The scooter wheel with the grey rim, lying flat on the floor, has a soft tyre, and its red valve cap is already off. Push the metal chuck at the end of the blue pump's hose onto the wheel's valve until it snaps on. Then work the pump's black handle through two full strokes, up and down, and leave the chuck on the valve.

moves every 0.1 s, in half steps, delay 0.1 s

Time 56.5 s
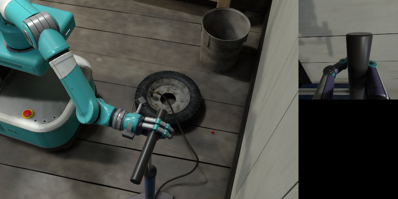C555 R512707367595502468502400500000t500503619i510509623m490509624e424670428

R502542499t500513490i500479490m500478489
R502540499t500506496i500485494m500484493
R503540501t500499501i500491498m500490498
R503540501t500493503i500496500m500495500
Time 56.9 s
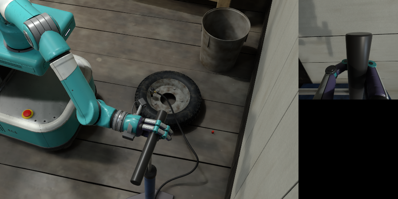C555 R512708367595502468502400501000t500507617i510507622m490507622e424672428

R502540499t500493503i500496500m500495500
R502540499
hold
R502538499t500507496i500485495m500483494
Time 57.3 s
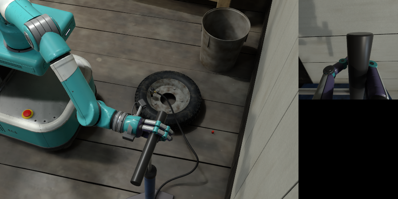C555 R512710367595502468502400500000t500501620i510511624m490512625e424672427

R502538499t500517490i500477490m500475489
R502538499t500519486i500474487m500472486
R502538499t500513491i500478490m500477489
R502538499t500505497i500485494m500484494
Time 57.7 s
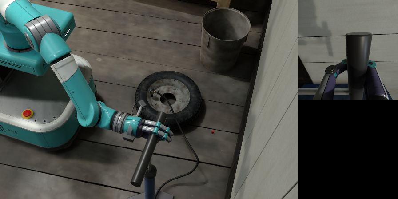C555 R512710367595502468502400500000t500508616i510506622m490506622e425673427

R502538499t500499501i500491498m500490498
R502538499t500493503i500496500m500495500
R502538499t500493503i500496500
R503538501
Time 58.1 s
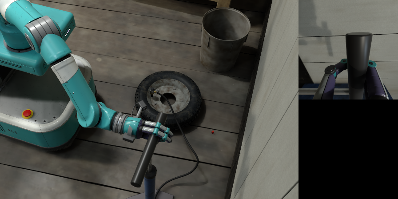C555 R512711367595502468502400500000t500505618i510509624m490509624e425674427

R503538501
R502538499t500507496i500485495m500484494
R502538499t500517489i500477489m500476489
R502538499t500519486i500474487m500473486
